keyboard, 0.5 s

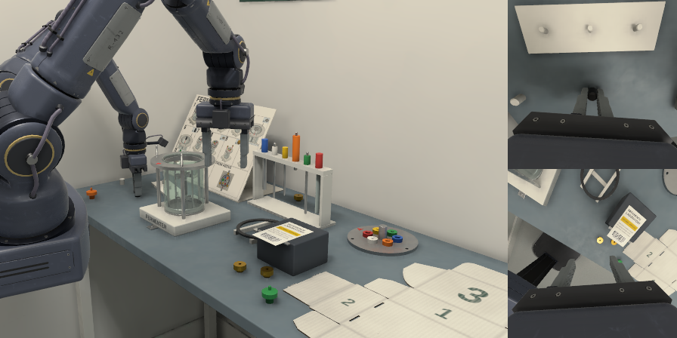R -57 288 1073, 0 100 0, 98 0 -19, 65. L -354 511 1552, 0 100 0, 37 0 -93, 17. Base. Camera 1290, 0 27 96, 100 0 0

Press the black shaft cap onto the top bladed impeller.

L> d28 r75 s31 x16
